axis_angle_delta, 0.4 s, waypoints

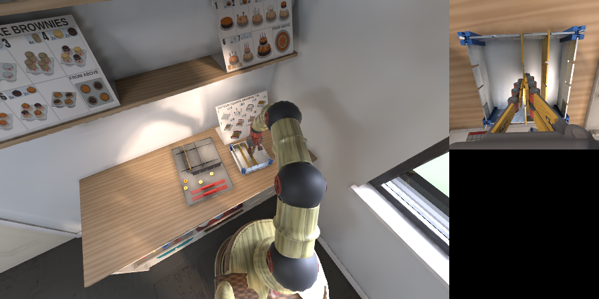R 675 -66 875, 0 0 -100, -27 96 0, 2. Base. Camera 52 184 1866, 56 -5 -83, -9 -100 0

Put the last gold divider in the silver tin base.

position: 0.0 0.0 -0.2; rotation: 0.93 -0.17 -0.33 0.2; gripper: 1.4
base: 0.0 0.0 0.0
